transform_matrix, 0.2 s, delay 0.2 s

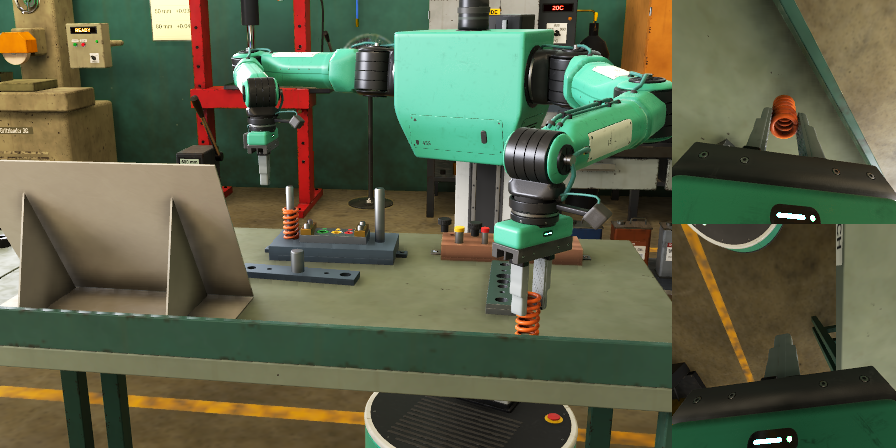R 355 -398 91, 0 1 -100, 92 40 0, 0. L 779 408 81, 1 0 -100, 93 -37 1, 31. Base. Camera 1749 728 474, -80 -53 -27, -55 84 -2
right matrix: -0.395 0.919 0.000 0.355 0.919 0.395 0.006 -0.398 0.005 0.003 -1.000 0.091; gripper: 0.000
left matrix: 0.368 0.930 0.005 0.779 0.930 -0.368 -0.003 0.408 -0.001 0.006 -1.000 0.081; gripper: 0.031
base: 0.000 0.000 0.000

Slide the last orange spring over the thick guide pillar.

right matrix: -0.395 0.919 0.001 0.354 0.919 0.395 0.005 -0.398 0.004 0.003 -1.000 0.091
left matrix: 0.369 0.929 0.003 0.730 0.929 -0.369 -0.003 0.341 -0.002 0.004 -1.000 0.113; gripper: 0.000
